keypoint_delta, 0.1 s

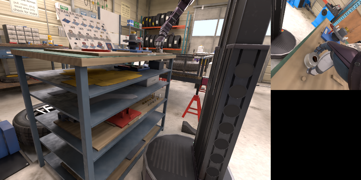R 202 -4 1106, 0 100 0, -54 0 -84, 58, tips 12 4 105, 20 75 105, 5 74 106, -8 34 55, -18 33 50. Base. Camera 891, 2 30 95, 100 -5 0

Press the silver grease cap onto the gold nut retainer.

R500500500496499492506500508t500505500i500495500m500495500r500500500l500500500 B500500500
